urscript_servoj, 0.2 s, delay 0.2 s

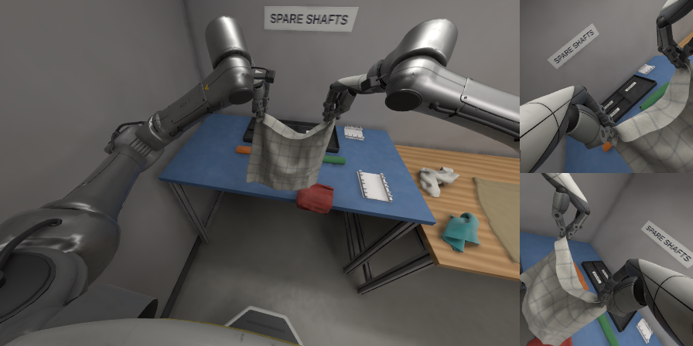R joints 76 59 -53 120 68 -69 45, 648 -94 372, 11 8 -99, 81 57 14, 0, tips 20 57 129, 27 61 136, 5 57 135, -11 53 132. L joints 64 42 -34 122 47 -103 58, 648 122 372, 14 -3 -99, -97 17 -14, 0, tips 17 -43 134, 26 -54 136, 5 -51 135, -11 -51 132. Torso joints 834. Base. Head 12 46. Camera 132 18 634, 68 14 -72, 21 -98 0
servoj([1.3283, 1.0258, -0.9333, 2.0920, 1.1833, -1.1995, 0.7903]) # right
rq_move(255) # right
set_thumb([0.020, 0.057, 0.129]) # right
set_index([0.027, 0.061, 0.136]) # right
set_middle([0.005, 0.057, 0.135]) # right
set_ring([-0.011, 0.053, 0.132]) # right
servoj([1.1110, 0.7325, -0.6016, 2.1316, 0.8137, -1.7927, 1.0165]) # left
rq_move(255) # left
set_thumb([0.017, -0.043, 0.134]) # left
set_index([0.026, -0.054, 0.136]) # left
set_middle([0.005, -0.051, 0.135]) # left
set_ring([-0.011, -0.051, 0.132]) # left
set_torso([0.834])
set_base([0.000, 0.000, 0.0000])
set_head([0.2098, 0.8019])

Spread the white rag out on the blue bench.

servoj([1.3286, 1.0333, -0.9288, 2.1073, 1.1834, -1.2027, 0.7990]) # right
set_thumb([0.022, 0.081, 0.114]) # right
set_index([0.020, 0.037, 0.124]) # right
set_middle([0.006, 0.047, 0.129]) # right
servoj([1.1118, 0.7345, -0.5981, 2.1468, 0.8163, -1.8025, 1.0241]) # left
set_thumb([0.022, -0.080, 0.114]) # left
set_index([0.018, -0.029, 0.123]) # left
set_middle([0.006, -0.039, 0.129]) # left
set_ring([-0.011, -0.052, 0.132]) # left
set_base([0.001, 0.000, -0.0001])
set_head([0.2094, 0.8009])
